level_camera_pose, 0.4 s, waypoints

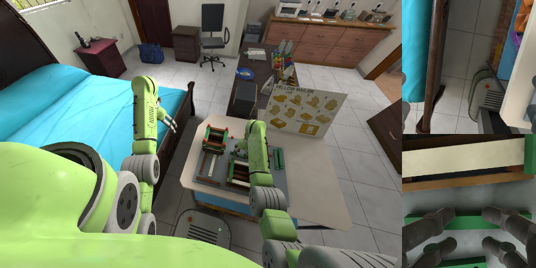R 252 744 379, 0 100 -1, -95 0 32, 27, tips 18 -22 147, 18 21 146, -18 22 146, -18 -22 147. L -213 564 443, 0 100 0, 100 0 -9, 126, tips 18 74 147, 18 -74 147, -18 -74 147, -18 74 147. Base. Camera 778, 0 81 58, 100 0 0
R563686345500600499405500532027t500500500i500500500m500500500r500500500 L447641361500600500600500491126t500500500i500500500m500500500r500500500 B500500500

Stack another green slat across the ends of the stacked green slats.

R566683345500600500402500521028i500501501
